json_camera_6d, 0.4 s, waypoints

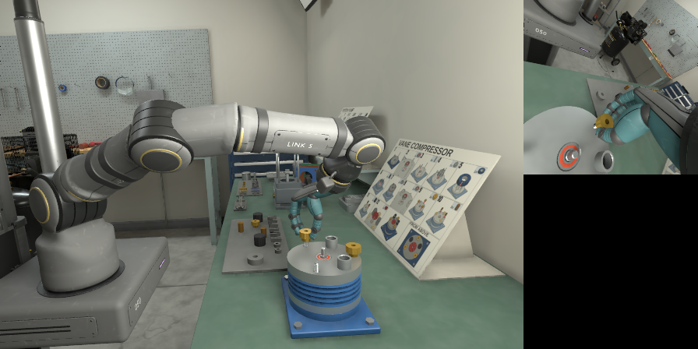R 90 114 615, 2 98 20, -63 -15 76, 21, tips 13 22 104, 20 55 105, 5 55 105. Base. Camera 368, -4 -98 -20
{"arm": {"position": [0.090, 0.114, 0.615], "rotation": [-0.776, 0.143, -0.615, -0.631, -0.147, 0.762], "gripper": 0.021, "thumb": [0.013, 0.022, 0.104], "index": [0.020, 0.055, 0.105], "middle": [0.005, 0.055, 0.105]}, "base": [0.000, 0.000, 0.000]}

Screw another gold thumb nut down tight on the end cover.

{"arm": {"position": [0.090, 0.123, 0.617], "rotation": [-0.775, 0.143, -0.615, -0.632, -0.147, 0.761], "gripper": 0.006, "thumb": [0.013, 0.037, 0.100], "index": [0.019, 0.047, 0.103], "middle": [0.004, 0.048, 0.103]}, "base": [0.000, 0.000, 0.000]}
